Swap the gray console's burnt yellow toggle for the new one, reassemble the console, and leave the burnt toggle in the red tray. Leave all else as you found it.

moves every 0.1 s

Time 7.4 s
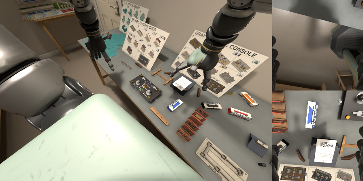C556 R560585318499600500424499565126t500425645i523574647m500574647r477574647e592508252 L450592357500600499576500435126t500576645i523426647m500426647r477426647e413485298 E541555

R500499498 L500499498
E492499
E471497
E441495
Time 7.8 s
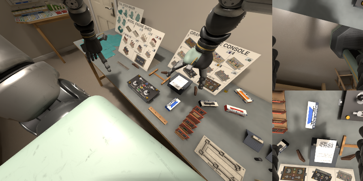C556 R554585322499600499420500560126t500425645i523574647m500574647r477574647e591508258 L442593354500600499581500441126t500576645i523426647m500426647r477426647e409486292 E537555

E410492
E382490
E362488
E351487
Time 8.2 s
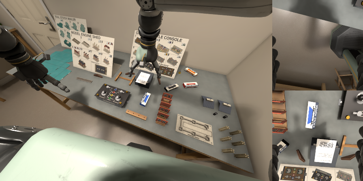C553 R501586336499600499401500512126t500425645i523574647m500574647r477574647e565509299 L388593309500600499599500488126t500576645i523426647m500426647r477426647e390486239 E508552

E351487
E361488
E382490
E410492
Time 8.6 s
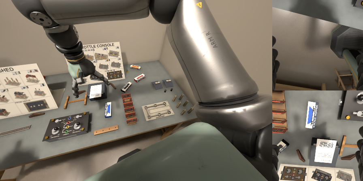C550 R441587318500600499411500455126t500425645i523574647m500574647r477574647e514510323 L363595232501600500589500546126t500576645i523426647m500426647r477426647e403488175 E474549

E444495
hold
hold
hold
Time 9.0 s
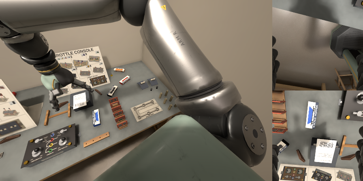C549 R429587309500600499418500443126t500425645i523574647m500574647r477574647e501511324 L364595213501600500582500558126t500576645i523426647m500426647r477426647e412488162 E466549

hold
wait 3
R501497500 L501496500
R501492500e499493500 L501491500e498493502
R502486500e499486500 L502486500e497486501
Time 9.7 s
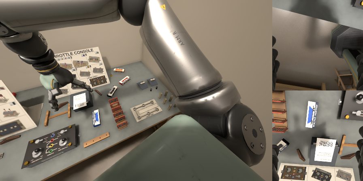C549 R429587309500600499418499443126t500425645i523574647m500574647r477574647e501512324 L363594213501600500582500558126t500576645i523426647m500426647r477426647e412489162 E466549

R502481499e499481500 L502481499e497481501
R502476499e499479499 L502476499e500479501
R502473499e499478498 L501472500e502478502
R502476500e499479498 L502475500e500479502
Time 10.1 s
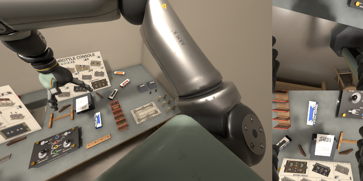C549 R429585309500600499418499443126t500425645i523574647m500574647r477574647e501511324 L364593213501600500582500558126t500576645i523426647m500426647r477426647e413488162 E466549

R502479500e498480499 L502479500e498480502
R501479500e498480499 L501479500e498480502
R501481500e498482500 L501481500e497481502
R502480499e499481500 L501480499e498481501
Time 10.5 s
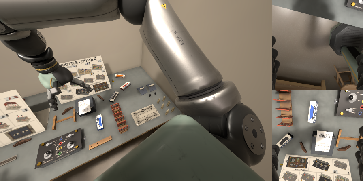C549 R429586309500600499418500443126t500425645i523574647m500574647r477574647e501511323 L364593213501600500582500558126t500576645i523426647m500426647r477426647e413488162 E466549

R502479499e499481499 L502479499e498480501
R502478500e499480499 L502478500e499480501
R502480500e498481500 L502479500e498480502
R502480500e498481500 L502479500e498480502
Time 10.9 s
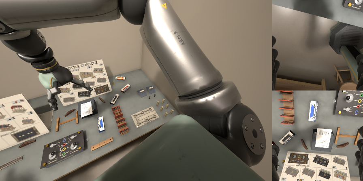C549 R429585309500600499418500443126t500425645i523574647m500574647r477574647e501511323 L364593213501600500582500558126t500576645i523426647m500426647r477426647e413488162 E466549

R501481499e498481500 L501480500e497481501
R501479499e499480499 L501479499e498480501
R502479499e499480499 L502479499e498480501
R502479500e499480500 L502479500e498480501
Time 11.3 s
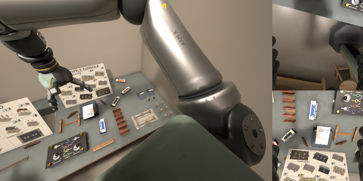C549 R429585309500600499418500443126t500425645i523574647m500574647r477574647e501511323 L364593213501600500582500558126t500576645i523426647m500426647r477426647e413488162 E466549

R502482500e499482501 L502482500e496481502
R502488500e498486502 L502487500e494484502
R502494500e498492501 L502493500e495491502
hold
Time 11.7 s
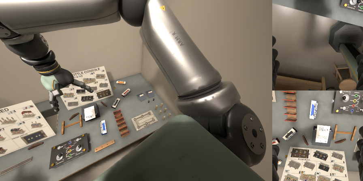C549 R429588309500600499418500443126t500425645i523574647m500574647r477574647e501511324 L364595213501600500582500558126t500576645i523426647m500426647r477426647e412488162 E466549

hold
hold
hold
L502498499
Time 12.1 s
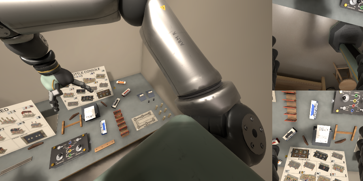C549 R429587309500600499418500443126t500425645i523574647m500574647r477574647e501511324 L364595213501600500582500558126t500576645i523426647m500426647r477426647e412488162 E466549

Ri500503499r500503499
Ri500512495r500512495
Ri500518491r500518491
Ri500518490r500518490
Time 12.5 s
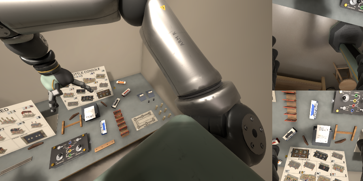C549 R429587309500600499418500443126t500425645i523587641m500574647r477587641e501511324 L364595213501600500582500558126t500576645i523426647m500426647r477426647e412488162 E466549

Ri500518487r500518487
Ri500513490r500513490
hold
Ri500504496r500504496
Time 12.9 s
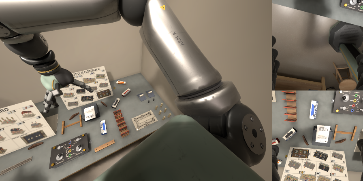C549 R429587309500600499418500443126t500424645i523602630m500574647r477602630e501511324 L364595213501600500582500558126t500576645i523426647m500426647r477426647e412488162 E466549

Rt500501500
Rt500504500m500496500
R502499499501500500500t500508500m500493500e500496496
Rt500510500m500490500e500495495
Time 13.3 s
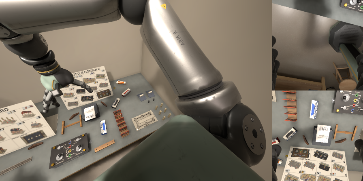C549 R429587309500600500418500443121t500430645i523602629m500568647r477602629e501510323 L364595213501600500582500558126t500576645i523426647m500426647r477426647e412488162 E466549

R502498499t500511500m500489500
Rt500509500m500489500
Rt500508500m500489500
Rt500506499m500489499
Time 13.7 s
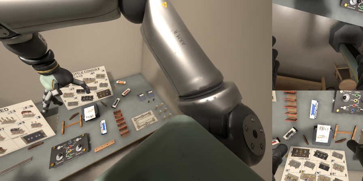C549 R429587309500600500418500443097t500440646i523602629m500555647r477602629e501509323 L364595213501600500582500558126t500576645i523426647m500426647r477426647e412488162 E466549

Rt500506499m500489499
Rt500506500m500489500
R503499499t500507500m500489500
Rt500508500m500489500
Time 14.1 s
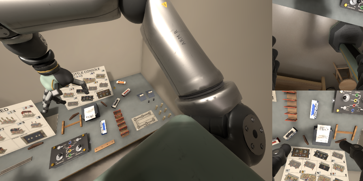C549 R430587309500600500418500443078t500446645i523602629m500542647r477602629e501509323 L364595213501600500582500558126t500576645i523426647m500426647r477426647e412488162 E466549

R503499500t500509500m500488500
Rt500509500m500488500
Rt500509500m500488500
Rt500509500m500489500
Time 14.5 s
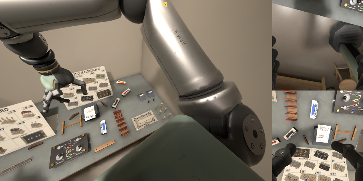C549 R430587309500600500418500443058t500455645i523602629m500530647r477602629e502509323 L364595213501600500582500558126t500576645i523426647m500426647r477426647e412488162 E466549

Rt500509500m500495500
Rt500510500m500496500
Rt500511500
Rt500512500
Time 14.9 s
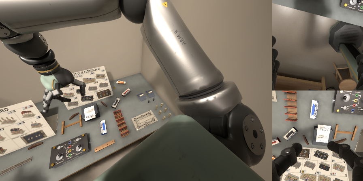C549 R430587309500600500418500443040t500466645i523602629m500524646r477602629e502509323 L364595213501600500582500558126t500576645i523426647m500426647r477426647e412488162 E466549

Rt500504499i500500501m500494499r500500501 B500504500
Rt500514496i500498502m500478492r500498502 B499510500
Rt500502499i500500501m500501500r500500501 B499518500
Rt500502500m500501501 B499525500
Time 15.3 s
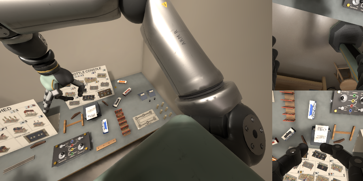C549 R429587309500600500418500443018t500475643i523602630m500511643r477602630e500509322 L363594212500600499582500558126t500576645i523426647m500426647r477426647e411488161 E466549

Rt500500502i500501499m500512504r500501499 B498532500
Rt500501501 B498538500
B498543501
B497547501
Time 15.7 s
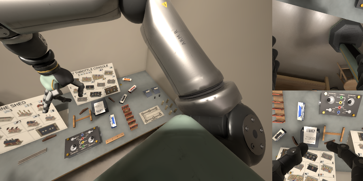C549 R430587309500600500418500443030t500475645i523602629m500522647r477602629e501509323 L363595213501600500582500558126t500576645i523426647m500426647r477426647e412488162 E466549

B497552500
B497556500
B497558500
B497560500
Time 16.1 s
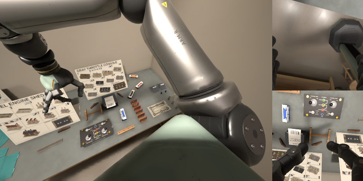C549 R430587309500600500418500443030t500475645i523602629m500523647r477602629e504509325 L363595213501600500582500558126t500576645i523426647m500426647r477426647e415488164 E466549

B497561500
B497561501
B497560501
B497557500
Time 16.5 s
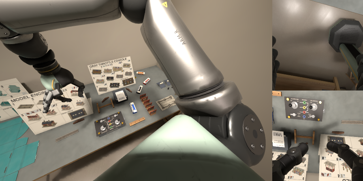C549 R430587309500600500418500443030t500475645i523602629m500523647r477602629e505509325 L364595213501600500582499558126t500576645i523426647m500426647r477426647e415488164 E466549

B497555500
B497552501
B497546501
B497541500
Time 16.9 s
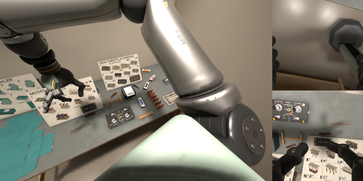C549 R430587309501600500418500443030t500475645i523602629m500523647r477602629e504509325 L364595213501600500582499558126t500576645i523426647m500426647r477426647e415488164 E466549

B498535500
R504499501500500501500 B499529500
B499522500
B499515500
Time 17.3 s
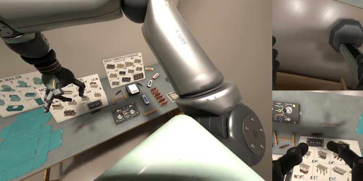C549 R430587310500600500418500443030t500475645i523602629m500523647r477602629e503509324 L364595213501600500582499558126t500576645i523426647m500426647r477426647e413488163 E466549

B499508500
hold
hold
hold
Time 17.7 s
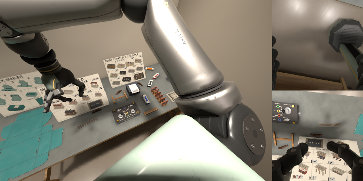C549 R430587309500600500418500443030t500475645i523602629m500523647r477602629e502509324 L364594213501600500582500558126t500576645i523426647m500426647r477426647e412488162 E466549

hold
hold
hold
hold
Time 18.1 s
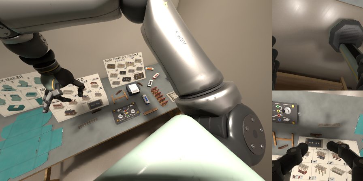C549 R430587309500600500418500443030t500475645i523602629m500523647r477602629e502509323 L364595213501600500582499558126t500576645i523426647m500426647r477426647e412488162 E466549

hold
hold
R515499507500487500500e514488499
R528499514500473500500e530474497
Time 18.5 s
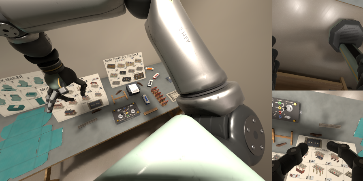C549 R434587311500600500427500432030t500475645i523602629m500523647r477602629e505507323 L364595213501600500582499558126t500576645i523426647m500426647r477426647e413488162 E466549

R540498519500463500500e541469497
R548498522500457500500e545477502
R550498523500454499500e545489509
R549501524500453499500
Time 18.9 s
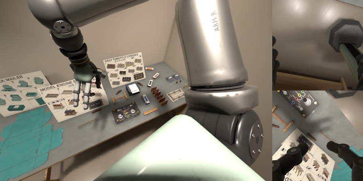C549 R453587321500600500484500401030t500475645i523603629m500523647r477602629e524497325 L363594213501600500582500558126t500576645i523426647m500426647r477426647e412488162 E466549

R542509522500458499500
R536518518500465499500
R526530512500475499500
R515538506500486500500
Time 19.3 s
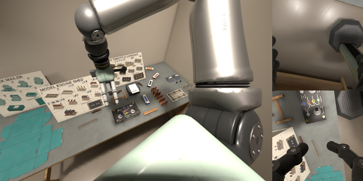C549 R465595327500600500528500404030t500475645i523603629m500523647r477602629e537499330 L363595213501600500582500558126t500576645i523426647m500426647r477426647e411488162 E466549

R509542504500492500500
R507541503500494500500e492517512
R506541501500496500500
R506540501501497500500
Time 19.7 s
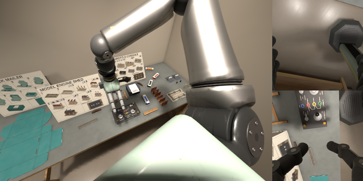C549 R468613329500600499538499407030t500475645i523603629m500523647r477602629e535507336 L363595213501600500582500558126t500576645i523426647m500426647r477426647e412488162 E466549

R505538501501497500500
R504537500e492530517
R503537500500499500500
R503536501500498501500
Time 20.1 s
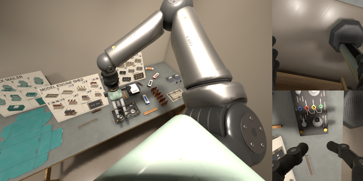C549 R469633329501600500541500409030t500475645i523603629m500523647r477602629e531519342 L363595213501600500582500558126t500576645i523426647m500426647r477426647e412488162 E466549

R503534501
R503534500e493532511
R502535499500499500500e493534511
R502534499
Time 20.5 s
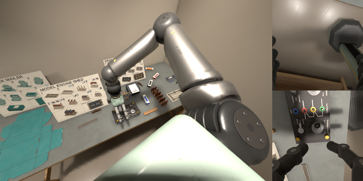C549 R470646330500600500542500409030t500475645i523603629m500523647r477602629e528532347 L363595213501600500582500558126t500576645i523426647m500426647r477426647e412488162 E466549

R502533500
R502532500e494527505
R502528499e499531506
R502523499e501530505
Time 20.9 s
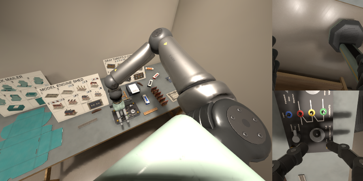C549 R470660329500600500542499409030t500475645i523603629m500523647r477602629e525544349 L363595213501600500582500558126t500576645i523426647m500426647r477426647e412488162 E466549

R502514499e501518503
Re500507501
hold
hold
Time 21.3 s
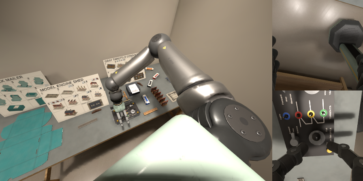C549 R470664329500600500542500409030t500475645i523603629m500523647r477602629e525549350 L363595213501600500582500558126t500576645i523426647m500426647r477426647e412488162 E466549

hold
hold
R497506499
R494512497
R495515497
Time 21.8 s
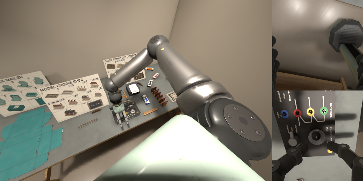C549 R468667329500600500542500409030t500475645i523603629m500523647r477602629e523551350 L363595213501600500582500558126t500576645i523426647m500426647r477426647e412488162 E466549

R498515499501500500500e496517500
R501514500e500518501
R503512500e501516501
R502507500
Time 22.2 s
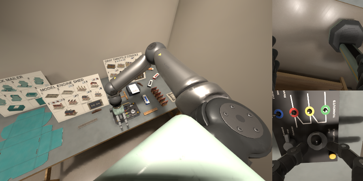C549 R468673329500600500542500409030t500475645i523603629m500523647r477602629e523558350 L363595213501600500582500558126t500576645i523426647m500426647r477426647e412488162 E466549

hold
hold
Rt500502500m500498500
Rt500505500m500495500
